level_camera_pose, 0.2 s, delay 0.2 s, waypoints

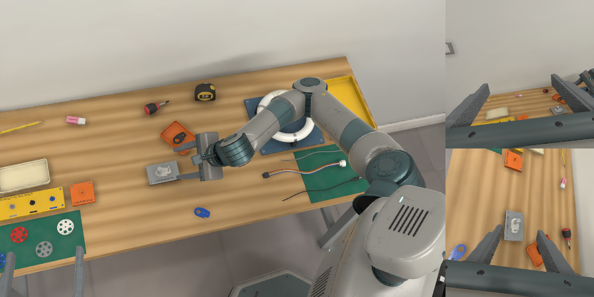R 9 1338 622, -54 81 21, -15 -34 93, 70. L -260 1051 266, -8 14 99, 99 -9 9, 128. Camera 2284, 9 89 45, 100 -10 0
R502835406446581521485466593070 L435763316492514599599491509128

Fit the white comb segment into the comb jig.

done
